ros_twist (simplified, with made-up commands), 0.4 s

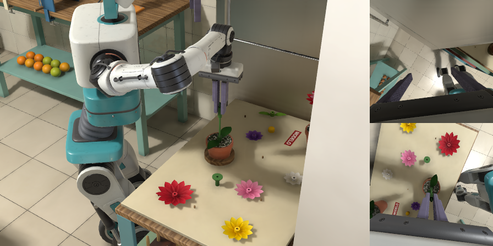R 388 -223 1026, 0 -1 -100, -87 50 0, 12. L 378 287 1155, 0 0 -100, 0 -100 0, 128. Base. Camera 145 -1532 1890, 8 82 -57, 99 -12 -3

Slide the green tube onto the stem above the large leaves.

right_twist: {linear: {x: -0.001, y: 0.000, z: -0.159}, angular: {x: 0.00, y: 0.00, z: 0.00}}
right_gripper: {position: 0.009}
left_twist: {linear: {x: 0.000, y: 0.000, z: 0.000}, angular: {x: 0.00, y: 0.00, z: 0.00}}
left_gripper: {position: 0.128}
cmd_vel: {linear: {x: 0.000, y: 0.000}, angular: {z: 0.000}}
